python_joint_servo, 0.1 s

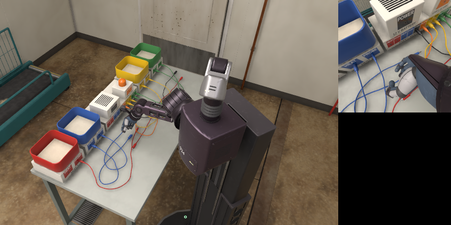R joints -34 15 57 100 45 -64 73, 181 -506 88, 65 30 -69, -20 -81 -55, 16, tips 14 20 90, 14 60 91, 6 36 62, -8 34 55, -18 33 49. Torso joints 839. Base. Camera 511 497 1262, -37 -61 -70, -87 49 4
arm.servo_j([-0.595, 0.261, 0.994, 1.749, 0.777, -1.121, 1.278])
arm.gripper.move(0.016)
arm.move_thumb(0.014, 0.020, 0.090)
arm.move_index(0.014, 0.060, 0.091)
arm.move_middle(0.006, 0.036, 0.062)
arm.move_ring(-0.008, 0.034, 0.055)
arm.move_little(-0.018, 0.033, 0.049)
torso.move(0.839)
base.move(0.000, 0.000, 0.000)

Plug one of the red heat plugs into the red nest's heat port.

arm.servo_j([-0.705, 0.269, 0.986, 1.731, 0.918, -1.019, 0.994])
arm.move_thumb(0.014, 0.019, 0.090)
arm.move_index(0.014, 0.060, 0.092)
arm.move_little(-0.018, 0.033, 0.050)
